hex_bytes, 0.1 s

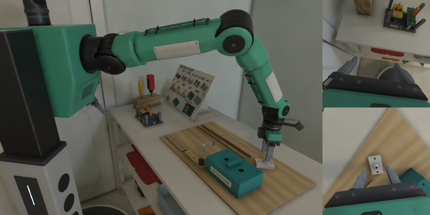R 421 540 740, 0 100 0, -20 0 -98, 58. L -379 514 1191, 46 85 24, 46 0 -89, 110. Base. Camera 610, -1 40 92, 100 3 0

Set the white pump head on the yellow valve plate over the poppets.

800800800800800800792800800800800800800000800800800
